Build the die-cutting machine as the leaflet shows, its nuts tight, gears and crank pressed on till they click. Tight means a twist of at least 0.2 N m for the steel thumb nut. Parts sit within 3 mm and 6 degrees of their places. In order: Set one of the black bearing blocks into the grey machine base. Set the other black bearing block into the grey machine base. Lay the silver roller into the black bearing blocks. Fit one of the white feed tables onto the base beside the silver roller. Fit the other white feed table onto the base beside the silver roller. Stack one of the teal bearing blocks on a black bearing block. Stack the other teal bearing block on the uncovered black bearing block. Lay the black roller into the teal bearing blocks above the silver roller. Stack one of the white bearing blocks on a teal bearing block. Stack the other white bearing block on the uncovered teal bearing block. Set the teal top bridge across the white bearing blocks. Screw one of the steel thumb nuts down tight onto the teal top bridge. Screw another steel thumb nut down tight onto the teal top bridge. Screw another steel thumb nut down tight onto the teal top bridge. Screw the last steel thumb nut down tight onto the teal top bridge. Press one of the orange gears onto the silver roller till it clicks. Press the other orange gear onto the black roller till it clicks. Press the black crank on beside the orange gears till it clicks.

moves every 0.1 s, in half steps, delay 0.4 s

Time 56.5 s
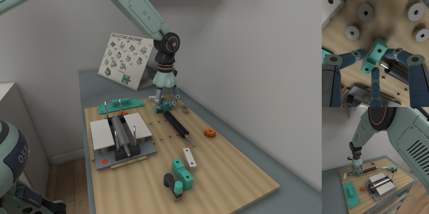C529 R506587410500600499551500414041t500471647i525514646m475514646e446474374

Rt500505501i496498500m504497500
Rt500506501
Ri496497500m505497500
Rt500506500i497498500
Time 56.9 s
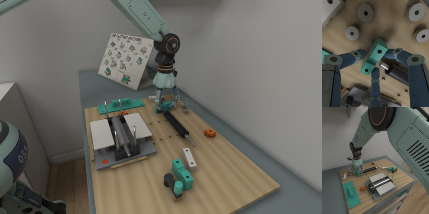C529 R506588410500600500551500414041t500471647i525514646m475514646e446474374

Rt500507500
hold
Rt500506500m502499500
Rt500506500i498497500m502497499
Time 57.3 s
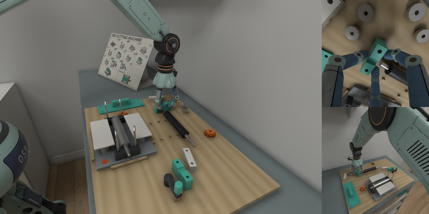C529 R506588410500600500551500414033t500476648i521513646m479512647e446474374

Rt500506500i497496500m502496499
Rt500508498i497494499m503494498
Rt500508498i496493498m503492498
Ri497492497m503491497
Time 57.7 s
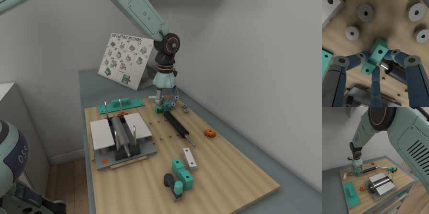C529 R506588410500600500551500414029t500480649i520513647m480513647e446474374

R498500498
R494480495
R489458491
R466440477502502500500
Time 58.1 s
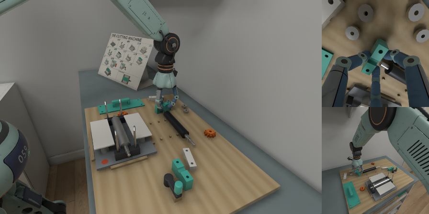C529 R506587410500600501551501414028t500481650i520513648m480513647e446474374

R443438461504504502500
R430436454504506502500
R426436451504506504500
R426438451504506504500
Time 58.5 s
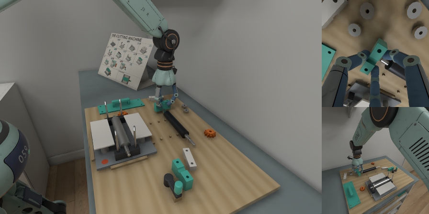C529 R505585409500600500551501414028t500479651i520511647m480510646e444470373

R426442449504506504500
R424446449504506504500
R422454447504506504500
R422476447504504504500
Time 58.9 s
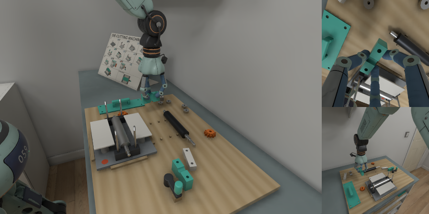C529 R493571401499600503548503413028t500479651i520511647m480510646e433453364

R426494449504504504500
R443504461502504504500
R462506474502504502500
R481506488
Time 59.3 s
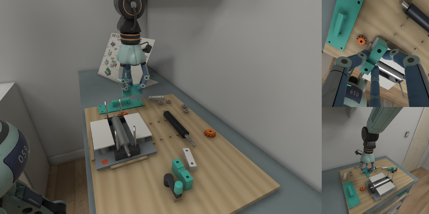C529 R474558389497600507544508410028t500479651i520511647m480510646e418439354

R494502495
hold
hold
hold
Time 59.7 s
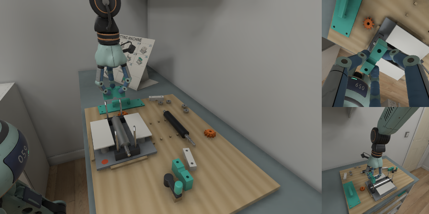C529 R462558380496599510541511409028t500479651i520511647m480510646e409434349

R502504500502498502500
R502508498504498504500
R502508498
R500506500502500500500
R500506502
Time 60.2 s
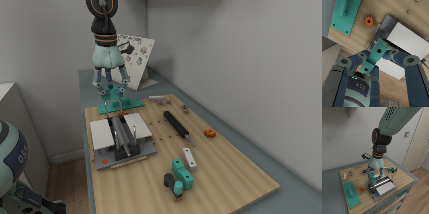C529 R461559380496599510541511409028t500479651i520511647m480510646e409434348

R500508500
R500510500
R500510500
hold
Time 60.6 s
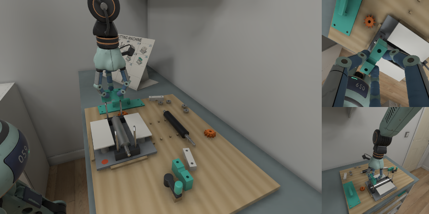C529 R461560380494599512541513410028t500479651i520511647m480510646e411435349

hold
hold
R500516500
R500532500
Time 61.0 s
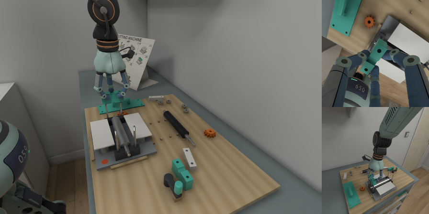C529 R461562380494599512541514410028t500479651i520511647m480510646e412436349

R500546500
R500554500
R500552500
R500540498
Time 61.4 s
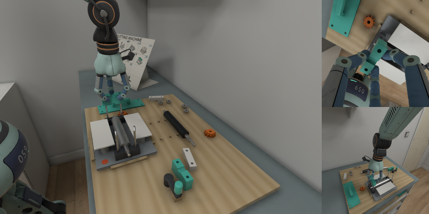C529 R461565380494599512541514410028t500479651i520511647m480510646e413436350

R500528498
R500520500
R500510500
hold
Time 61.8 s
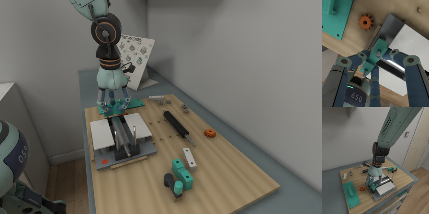C529 R461575380494599512541514410028t500479651i520511647m480510646e420441353

hold
Rt500505498i500501500m500501500
R500498500t500499500i499500500m500499500
Rt500498500i502501500m498501500
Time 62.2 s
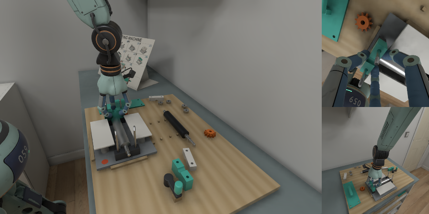C529 R461579380494599512541514410028t500479651i520511647m480510646e424443354

R500494500t500496500i504501500m496501500
R500472500t500487498i510505500m490505500
R502446498500502500500t500489496m491506500
R513428487498510500500t500495497i504503500m496503500
R527428472494524499500t500502498i498499500m503499500
R551452450490544497500t500504499i496498500
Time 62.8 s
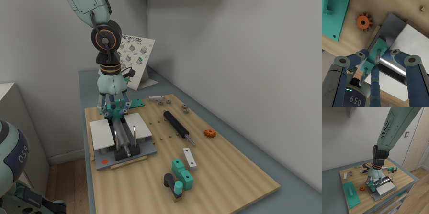C529 R461578380494599512541514410034t500476651i522512647m478512647e423442354

R568484432486558497500t500503499
R577502423484566499500
R581504421484568501500
R579502423484566503500
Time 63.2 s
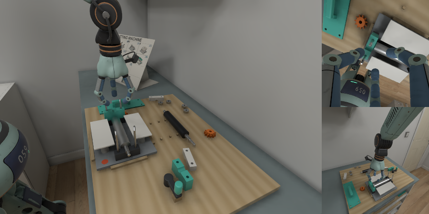C529 R465563375496599510529511405046t500469647i527515647m473515647e414437349

R579504423484566503500
R577516425484566505500
R577528427485564507500
R573542430487560507500
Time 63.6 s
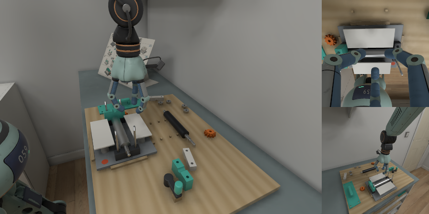C529 R482562359499600500481500402041t500471647i525514647m475514647e420439346

R570554432487558509500
R564556435489554509500
R560552441491550507500
R546540454493540505500
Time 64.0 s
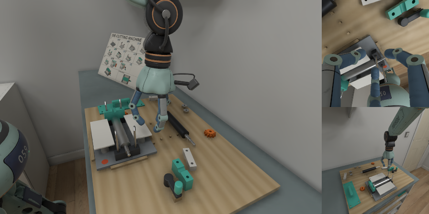C529 R496565344493599492443490419041t500471647i525514647m475514647e434448342

R531528469496526504500
R515514485498512502500
hold
R500500500500500498500
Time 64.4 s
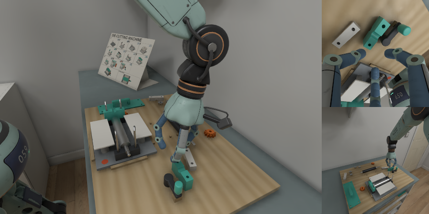C529 R511577329481598490414479453041t500471647i525514647m475514647e451464337

hold
hold
R500512502t500501500i499499500m501500500
R500524502t500504499i494497498m506497498
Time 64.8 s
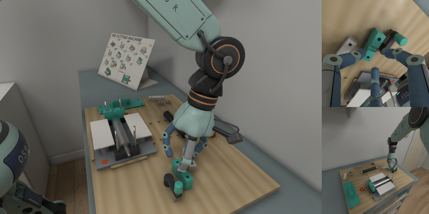C529 R514580326479597491411477461041t500471647i525514647m475514647e455471335

R500530500t500501500i499500500m501500500
R500528500
R500522500
R500516500
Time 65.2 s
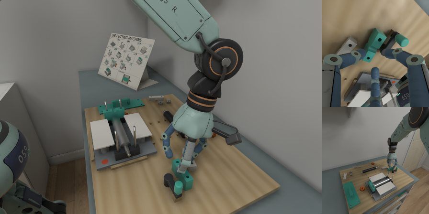C529 R514581326479597491411477460040t500471647i524514647m476514647e455471335

R500508500i501500500
R500504500
hold
hold
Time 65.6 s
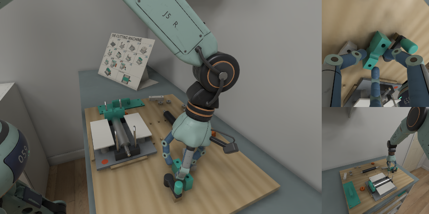C529 R514587326479597491411477460038t500472646i523514647m477513646e457474335

Rt500505501i496498500m504498500
Rt500506501
hold
Rt500506500
Rt500506500i499499500m501499500
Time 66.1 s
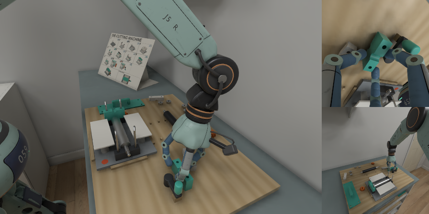C529 R514588326479597491411477460038t500472647i524514647m477514646e458475335

Rt500506500i498498499m502498499
Rt500506500i497496499m502496499
Rt500506500i497494499m503494499
Rt500508499i496493498m503493499
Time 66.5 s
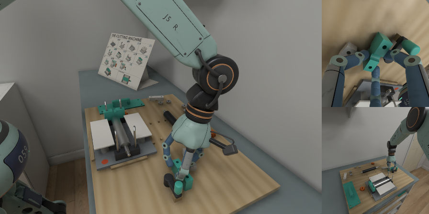C529 R514588326480597491411477460030t500478648i520513647m480513647e458475335

Ri496492498m503492499
R500502500i496492497m503492498
hold
R500500500
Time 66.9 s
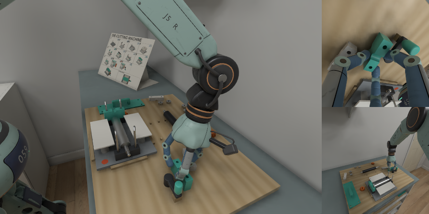C529 R514587326480597491411478460029t500480650i520512647m480512647e458475335

R498482500
R494460501500496500500
R479448506502478498500
R465446513502458496500
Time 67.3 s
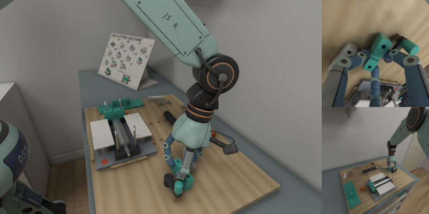C529 R514587326480597491411478460028t500479651i520511647m480511647e457475335

R454452516505446494500
R450460518505442494500
R450464516504442496500
R450464516506442497500
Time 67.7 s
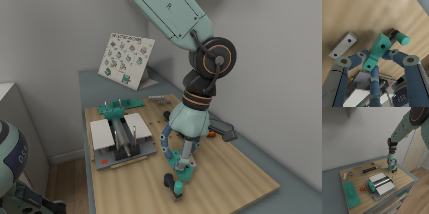C529 R511579327482598490416479451028t500478651i519510646m480510647e454469335

R450466516506442499500
R448464515506442499500
R450464516506442499500
R452466516508442499500
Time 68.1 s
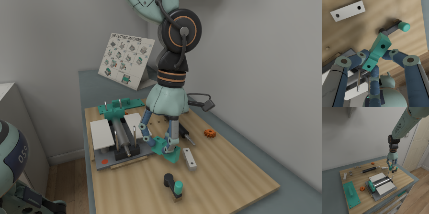C529 R501570330491599487444484419028t500478651i519510646m480510647e442454338

R452468516508442501500
R450470516508442503500
R455480514508446503500
R459490512506450503500
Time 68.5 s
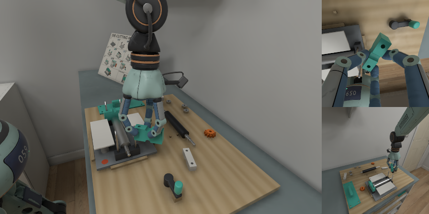C529 R490563334499599490483490402028t500478651i519510646m480510647e429443339

R469500509504462502500
R479506508504474502500
R490506503504486502500
hold
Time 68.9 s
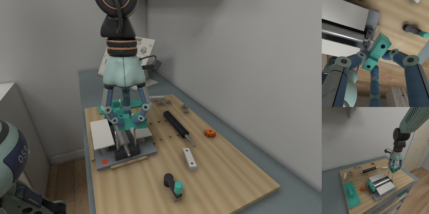C529 R480558337501600495525495403028t500478651i519510646m480510647e417437338

R500500500500500500500
hold
hold
hold
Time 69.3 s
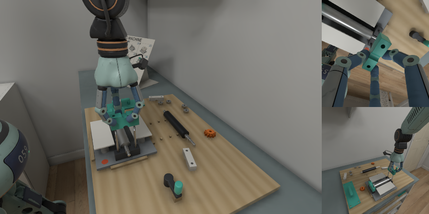C529 R476558339501600498541498409028t500478651i519510646m480510647e414435338

R500504498500498502500
R502508498502498504500
R502508498
hold
R498506500
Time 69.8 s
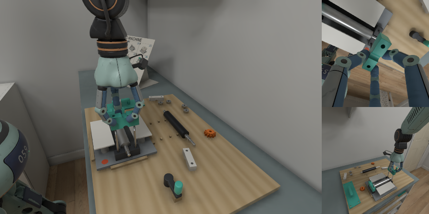C529 R476558339501600498541498409028t500478651i519510646m480510647e414435338

R500508500
R500510500
R500510500
hold
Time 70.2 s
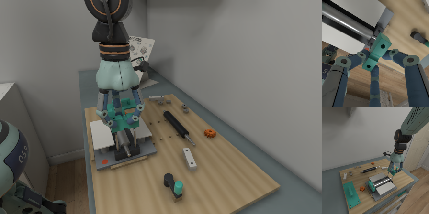C529 R477560338499600498542499409028t500478651i519510646m480510647e416436338

hold
hold
R500516500
R500534500
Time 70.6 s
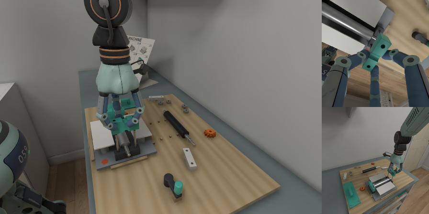C529 R477562338499600498542499409028t500478651i519510646m480510647e417437338

R500546500
R500552500
R500550500
R500542500
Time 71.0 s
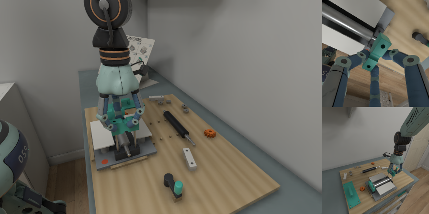C529 R477563338499600498542499409028t500478651i519510646m480510647e418437338

R500530500
R500520500
R500510500
hold
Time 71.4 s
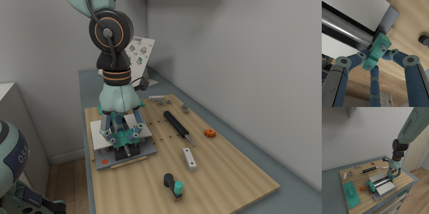C529 R477574338499600498542499409028t500478651i519510646m480510647e426442339

hold
R500498500t500507498i500501501m500501500
Rt500502499i500501500
R500496500t500499500i501500500m499500500
